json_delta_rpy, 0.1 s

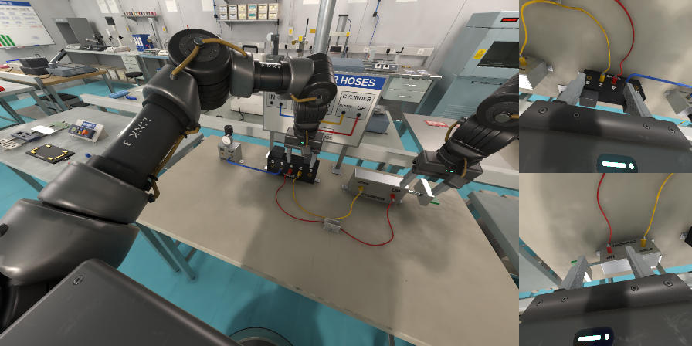R 639 -267 177, 21 0 -98, -2 100 0, 70. L 633 86 175, 20 0 -98, -1 100 0, 70. Base. Camera 128 32 545, 69 29 -66, 38 -92 0

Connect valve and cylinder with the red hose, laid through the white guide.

{"done": true}
